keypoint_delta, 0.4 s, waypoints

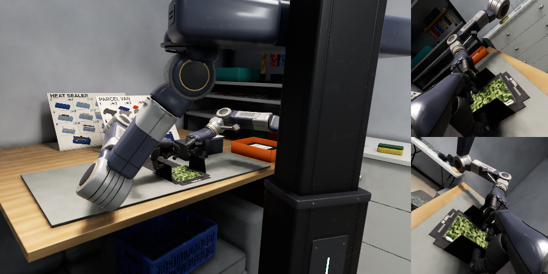R -36 304 1046, -29 92 -25, -68 -38 -62, 24, tips 16 20 106, 16 75 108, 6 43 74, -10 40 66, -21 39 59. L -118 305 973, 28 92 26, -69 38 -62, 25, tips 17 -19 106, 17 -75 107, 6 -43 74, -10 -40 66, -22 -39 59. Base. Camera 363, 1 20 98, 100 -4 0

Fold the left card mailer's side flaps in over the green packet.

R509526497446478473467468480t500504500i500496499m500500497r500500497l500500498 L491525504553478526530470519t499495499i500506499m500500497r500500497l501500498 B500500500
